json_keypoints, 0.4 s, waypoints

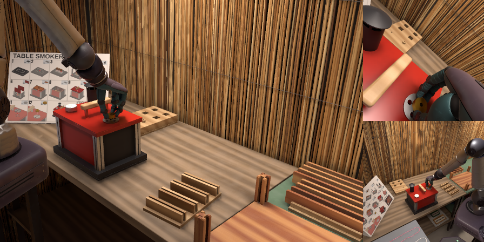R 497 -29 189, 0 0 -100, 98 -22 0, 19, tips 15 28 124, 24 61 125, 6 63 125, -10 41 57, -22 41 52. Base. Camera -474 -705 654, 84 37 -39, 41 -91 2
{"arm": {"points": [496.6, -29.0, 308.9, 477.4, -24.2, 189.0, 515.8, -32.9, 188.9], "thumb": [14.6, 27.6, 124.3], "index": [23.9, 61.2, 125.0], "middle": [6.1, 62.6, 125.5], "ring": [-9.7, 40.7, 56.8], "little": [-21.6, 40.7, 51.5]}, "base": [0.0, 0.0, 0.000]}

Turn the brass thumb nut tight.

{"arm": {"points": [495.3, -29.6, 308.6, 490.4, -18.4, 188.6, 499.3, -41.1, 188.6], "thumb": [16.7, 41.7, 120.3], "index": [22.9, 55.0, 123.0], "middle": [5.8, 55.7, 123.1], "ring": [-10.2, 43.0, 55.7], "little": [-21.4, 41.3, 51.3]}, "base": [0.2, 0.1, 0.000]}
